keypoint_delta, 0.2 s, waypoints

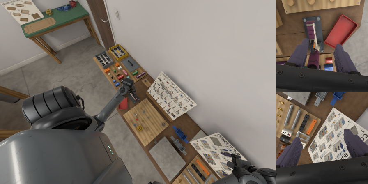R 514 664 -170, 0 100 0, 20 0 98, 94. L -70 815 338, 0 100 0, -94 0 -35, 58. Base. Camera 1053, 0 91 40, 100 0 0

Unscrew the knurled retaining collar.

R500500500 L491463536498500505501500496 B500500500
